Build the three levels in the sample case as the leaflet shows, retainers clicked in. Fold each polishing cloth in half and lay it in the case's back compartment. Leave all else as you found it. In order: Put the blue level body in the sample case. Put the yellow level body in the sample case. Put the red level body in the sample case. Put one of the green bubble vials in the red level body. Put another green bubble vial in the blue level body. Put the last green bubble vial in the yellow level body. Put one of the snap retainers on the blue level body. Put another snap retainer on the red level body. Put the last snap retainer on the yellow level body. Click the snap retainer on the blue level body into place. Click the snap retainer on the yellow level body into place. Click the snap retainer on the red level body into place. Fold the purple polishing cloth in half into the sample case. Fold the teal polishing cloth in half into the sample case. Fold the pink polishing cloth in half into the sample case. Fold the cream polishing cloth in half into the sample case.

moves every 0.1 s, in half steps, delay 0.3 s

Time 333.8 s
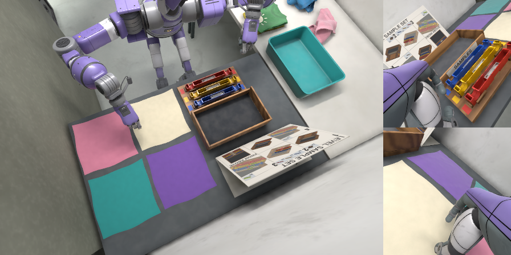C572 R444722329500600500554500416028t515517625i515576626m506544574r490540566e375688397 L566697414492600498497502600014t517474607i517433608m507456574r490460566e603688494

L494506489499496506500
L490506487499498506500e502494496
L489504484e502486496
L486504483499500502500e501482494
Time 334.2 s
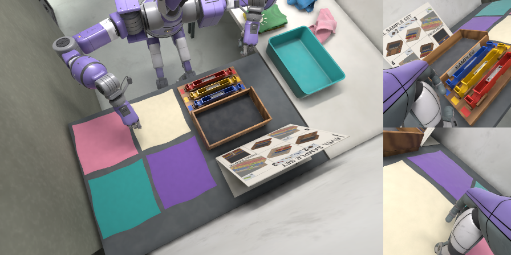C572 R444722329500600500554500416028t515517625i515576626m506544574r490540566e375687397 L566699412487599497492502600014t517474607i517433608m507456574r490460566e603690494

L484504482501500503500e500478489
L482502481
L482500481500502500500e514590391
L481498483501502498500e495458491
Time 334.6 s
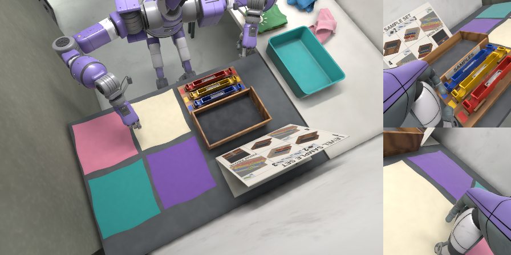C572 R444722329500600500554500416028t515517625i515576626m506544574r490540566e375687397 L563700409484599497491502600014t517474607i517433608m507456574r490460566e603686492

L476498479500504496500
L480496481501502494500
L482498486502502494500
L486496487501502494500
